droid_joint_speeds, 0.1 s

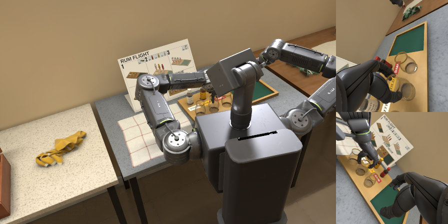R joints 120 69 -106 114 95 -61 17, 497 -243 203, 0 0 -100, 86 50 0, 53, tips 13 6 104, 20 72 105, 5 72 105, -9 34 56, -18 33 50. L joints 102 16 -105 98 67 -56 64, 528 -67 95, 0 0 -100, -87 49 0, 36, tips 13 -14 104, 20 -62 105, 5 -63 105, -9 -36 47, -18 -35 43. Torso joints 637. Base. Camera -596 297 991, 77 -8 -64, -18 -98 -9

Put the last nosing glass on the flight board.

[0.00, 0.00, 0.00, 0.00, 0.00, 0.00, 0.00, 0.33, 0.000, 0.000, 0.000, 0.000, 0.000, 0.000, 0.000, 0.000, 0.000, 0.000, 0.000, 0.000, 0.000, 0.000, 0.000, 0.00, 0.00, 0.00, 0.00, 0.00, 0.00, 0.00, 0.74, 0.000, 0.000, 0.000, 0.000, 0.000, 0.000, 0.000, 0.000, 0.000, 0.000, 0.000, 0.000, 0.000, 0.000, 0.000, 0.000, 0.000, 0.000, 0.00]
